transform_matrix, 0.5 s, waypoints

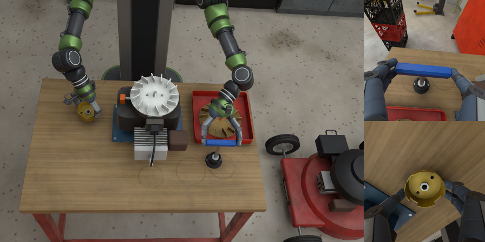R 447 -205 45, 0 0 -100, -67 -74 0, 71, tips 0 -44 145, 12 44 147, -12 44 146. L 633 276 145, 82 1 -57, 1 -100 0, 104, tips 0 59 145, 12 -61 147, -12 -62 147. Base. Camera 1284 -2 1319, -53 10 -84, 3 99 10
right matrix: 0.743 -0.670 -0.003 0.447 -0.670 -0.743 0.002 -0.205 -0.003 0.000 -1.000 0.045; gripper: 0.071; thumb: 0.000 -0.044 0.145; index: 0.012 0.044 0.147; middle: -0.012 0.044 0.146
left matrix: 0.574 0.010 0.819 0.633 0.010 -1.000 0.006 0.276 0.819 0.005 -0.574 0.145; gripper: 0.104; thumb: 0.000 0.059 0.145; index: 0.012 -0.061 0.147; middle: -0.012 -0.062 0.147
base: 0.000 0.000 0.000

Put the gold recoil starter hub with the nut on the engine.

right matrix: 0.743 -0.669 -0.003 0.447 -0.669 -0.743 0.001 -0.198 -0.003 0.001 -1.000 0.207; gripper: 0.056; thumb: 0.000 -0.013 0.138; index: 0.012 0.017 0.142; middle: -0.012 0.018 0.142
left matrix: 0.574 0.010 0.819 0.632 0.009 -1.000 0.006 0.277 0.819 0.003 -0.574 0.146; gripper: 0.089; thumb: 0.000 0.027 0.145; index: 0.012 -0.035 0.148; middle: -0.012 -0.033 0.148
